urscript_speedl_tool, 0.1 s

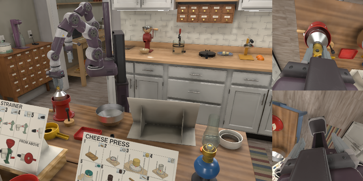R -573 483 1784, 0 100 0, -17 0 99, 94. L -553 568 1372, 0 100 0, 92 0 -39, 32. Base. Camera 1588, -1 40 91, 100 1 0

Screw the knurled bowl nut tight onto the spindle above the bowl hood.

speedl(in_tool([0.000, 0.000, 0.000, 0.00, 0.00, 0.00]), a=5) # right
rq_move(0) # right
speedl(in_tool([-0.003, -0.002, 0.000, 0.00, 0.00, 0.08]), a=5) # left
rq_move(254) # left
set_base([0.000, 0.000, 0.00])
